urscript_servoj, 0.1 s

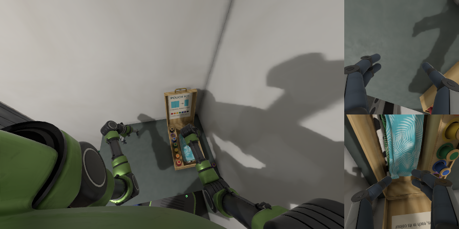R joints -30 7 83 -38 -84 -76, 524 -39 139, 19 14 -97, -40 91 6, 42, tips 0 -30 145, 12 29 147, -12 29 146. L joints 41 -4 101 40 -91 99, 405 406 167, 0 0 -100, 73 -68 0, 89, tips 0 53 146, 12 -53 147, -12 -52 147. Torso joints 820. Base. Camera 104 17 1016, 56 12 -82, 22 -98 0
servoj([-0.5232, 0.1287, 1.4507, -0.6691, -1.4632, -1.3318]) # right
rq_move(170) # right
set_thumb([0.000, -0.030, 0.145]) # right
set_index([0.012, 0.029, 0.147]) # right
set_middle([-0.012, 0.029, 0.146]) # right
servoj([0.7102, -0.0638, 1.7603, 0.6973, -1.5969, 1.7346]) # left
rq_move(75) # left
set_thumb([0.000, 0.053, 0.146]) # left
set_index([0.012, -0.053, 0.147]) # left
set_middle([-0.012, -0.052, 0.147]) # left
set_torso([0.820])
set_base([0.000, 0.000, 0.0000])

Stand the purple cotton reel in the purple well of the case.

servoj([-0.4727, 0.0666, 1.5132, -0.6584, -1.5428, -1.2144]) # right
rq_move(74) # left
set_thumb([0.000, 0.054, 0.146]) # left
set_middle([-0.012, -0.053, 0.147]) # left
set_base([0.000, 0.000, -0.0002])
